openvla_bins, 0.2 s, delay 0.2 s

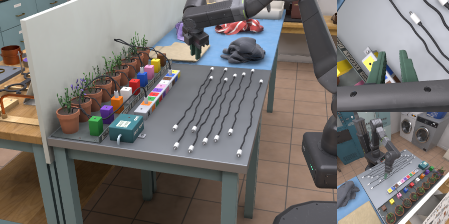R 110 -234 1672, 6 65 76, 58 59 -55, 20. Base. Camera 640, -3 -90 -43

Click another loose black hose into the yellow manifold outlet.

139 131 141 138 122 102 47 128 128 128
